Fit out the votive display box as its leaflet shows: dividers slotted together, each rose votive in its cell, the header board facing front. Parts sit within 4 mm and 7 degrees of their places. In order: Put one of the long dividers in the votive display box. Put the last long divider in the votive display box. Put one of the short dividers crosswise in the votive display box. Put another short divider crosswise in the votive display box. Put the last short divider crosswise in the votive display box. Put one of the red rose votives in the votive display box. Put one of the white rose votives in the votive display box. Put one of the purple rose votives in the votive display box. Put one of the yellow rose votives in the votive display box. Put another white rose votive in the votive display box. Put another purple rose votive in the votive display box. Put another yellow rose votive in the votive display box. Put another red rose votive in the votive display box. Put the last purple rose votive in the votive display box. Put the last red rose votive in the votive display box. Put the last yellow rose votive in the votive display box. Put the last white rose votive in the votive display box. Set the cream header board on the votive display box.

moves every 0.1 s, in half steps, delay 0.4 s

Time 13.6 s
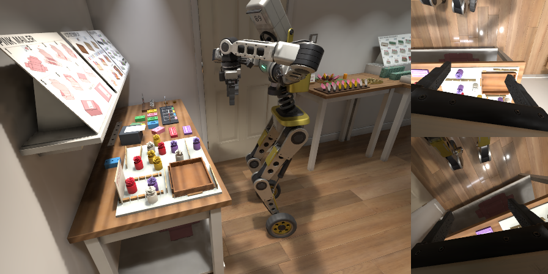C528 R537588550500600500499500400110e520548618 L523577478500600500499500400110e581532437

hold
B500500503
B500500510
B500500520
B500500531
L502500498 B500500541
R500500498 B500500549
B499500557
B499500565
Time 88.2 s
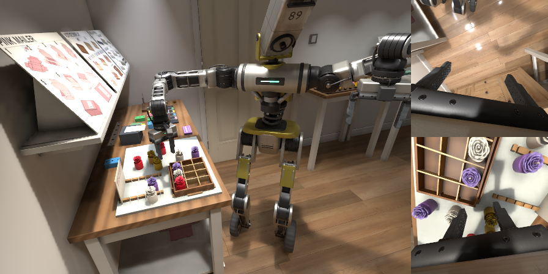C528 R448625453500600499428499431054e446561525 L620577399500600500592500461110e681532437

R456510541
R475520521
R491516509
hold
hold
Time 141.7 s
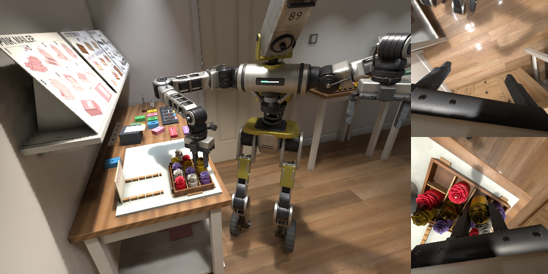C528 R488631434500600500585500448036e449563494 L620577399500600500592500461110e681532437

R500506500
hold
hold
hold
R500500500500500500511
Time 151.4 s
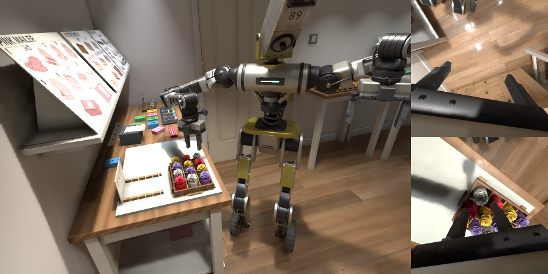C528 R480622458500600496587498450047e450583523 L620577399500600500592500461110e681532437

R443492489476478501500e490456565
R431492487471476502500
R433494485471476504500
R434494483471474506500
R434494483471474506500e514492548
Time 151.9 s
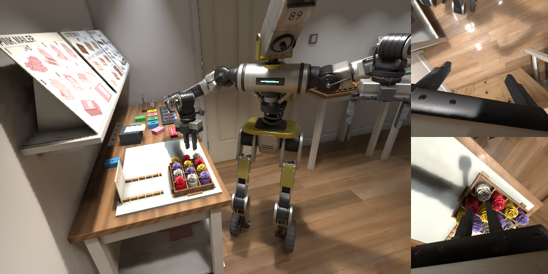C528 R475622457501599490590495456026e453592525 L620577398500600500592500461110e681532437

R431494485471476508500
R431494487471476508500
R431494487470476510500
R431494487470478512500
R431494487470480514500
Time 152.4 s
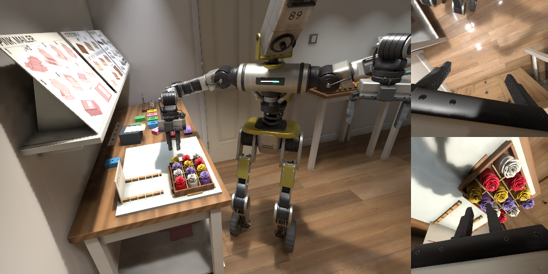C528 R457620453502593464597490480026e453581542 L620577399500600500592501461110e681532437

R433494487472480515500
R433492487472478515500
R431490487470480516500
R433492487469482518500
R433492487471482519500
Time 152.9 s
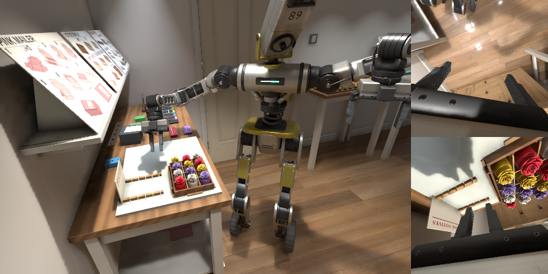C528 R439618450503581441600498502026e460592548 L620577399500600500592500461110e681532437

R433490487471484521500
R433492489471486521500
R433492489469486520500
R433492489471486519500
R439494490476490513500
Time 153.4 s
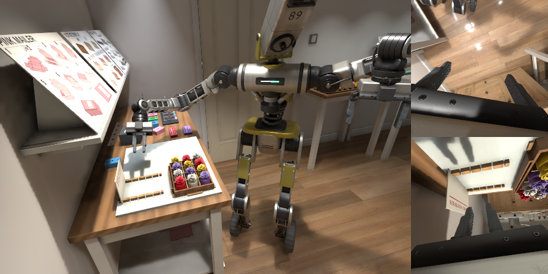C528 R421616446504563422597516518026e462598544 L620577399500600500592500461110e681532437

R453502492482492502500
R474510497494496483500
R492516499504500470500
R498518500509502465500
R500520500510500465500
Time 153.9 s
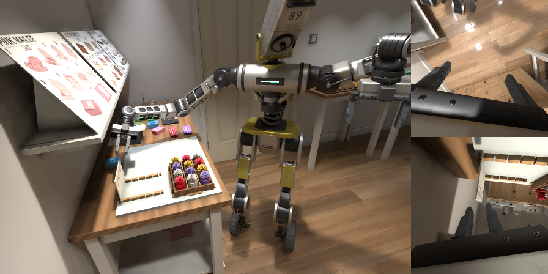C528 R404614444506542409591534522026e461602533 L620577399500600500592500461110e681532437

R500516500510500471500
R500512502507500479500
hold
hold
hold
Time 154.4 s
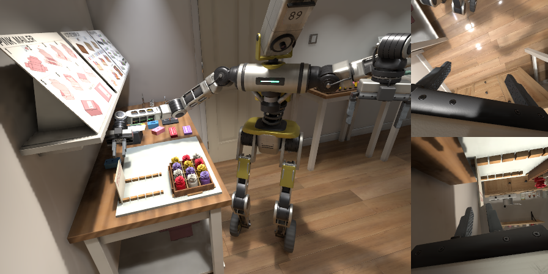C528 R402619443519542411597507524026e457598524 L620577399500600500592500461110e681532437

R504508486
R508516471
R511520461
R511518461
R509516465
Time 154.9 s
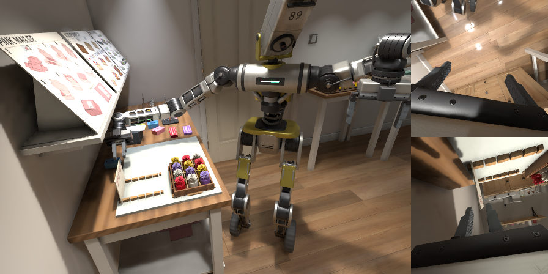C528 R402620443521542412597500524026e456597522 L620577399500600500592500461110e681532437

R508514473
R504508484
R501504494
hold
hold
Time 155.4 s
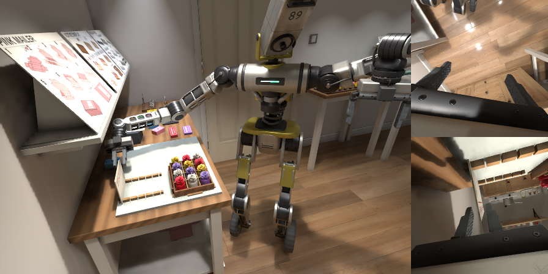C528 R404624434522542412597500524026e456599516 L620577399500600500592500461110e681532437

R500500500500500500474
hold
hold
hold
hold
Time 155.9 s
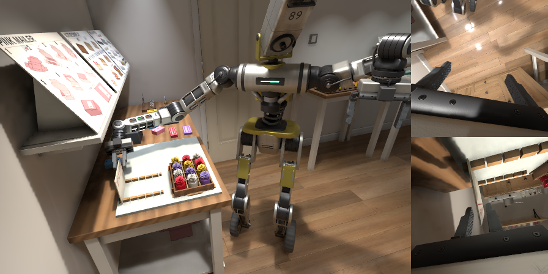C528 R405625433522542412597501524023e457599514 L620577399500600500592500461110e681532437

hold
R504480501
R514460504500500498500
R545460512499500494500
R578474520499500490500e526530580
R595482526498500488500e535532589
R599482527498498488500
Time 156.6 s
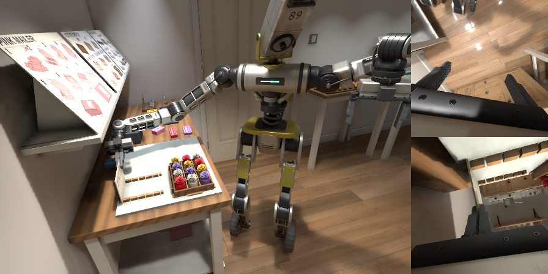C528 R405624433521542412597500524002e457599515 L620577399500600500592500461110e681532437

R602484525498498488500
R602484525498498488500
R597484527498498488500
R588486523498498488500
R562500516499498492500
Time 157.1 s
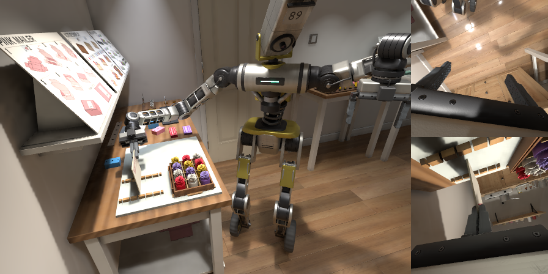C528 R424617438524540412597493523002e464605534 L620577399500600500592500461110e681532437

R535514509
R514514504500500498500
R504506501
hold
hold
